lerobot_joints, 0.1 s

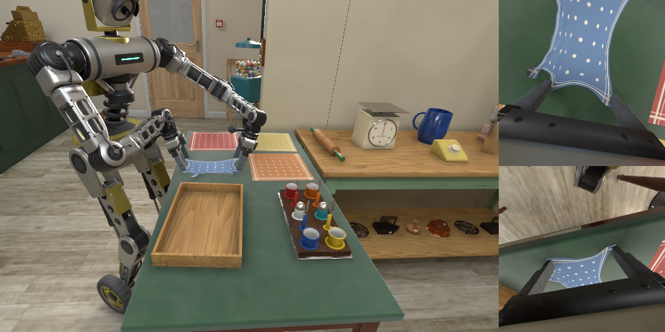R joints 31 3 -92 109 11 -94 66, 224 104 16, 31 19 -93, -53 85 0, 109. L joints 44 40 -58 79 76 -92 -115, 413 224 16, -29 -20 -93, -57 82 0, 109. Torso joints 428. Base. Camera 909 -700 543, -38 80 -46, 89 45 4
{"right_j1.pos": 30.6, "right_j2.pos": 3.1, "right_j3.pos": -92.3, "right_j4.pos": 108.8, "right_j5.pos": 11.4, "right_j6.pos": -93.8, "right_j7.pos": 65.5, "right_grip.pos": 99, "left_j1.pos": 43.8, "left_j2.pos": 39.8, "left_j3.pos": -57.6, "left_j4.pos": 78.9, "left_j5.pos": 76.1, "left_j6.pos": -91.5, "left_j7.pos": -115.0, "left_grip.pos": 99, "t1.pos": 427.7, "forward.pos": 0.0, "left.pos": 0.0, "turn_left.pos": 0.0}

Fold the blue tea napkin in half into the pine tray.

{"right_j1.pos": 29.7, "right_j2.pos": 3.3, "right_j3.pos": -92.8, "right_j4.pos": 107.9, "right_j5.pos": 11.7, "right_j6.pos": -93.6, "right_j7.pos": 66.4, "right_grip.pos": 100, "left_j1.pos": 43.3, "left_j2.pos": 39.7, "left_j3.pos": -58.0, "left_j4.pos": 78.5, "left_j5.pos": 75.0, "left_j6.pos": -90.4, "left_j7.pos": -115.1, "left_grip.pos": 100, "t1.pos": 426.0, "forward.pos": 0.0, "left.pos": 0.0, "turn_left.pos": 0.0}
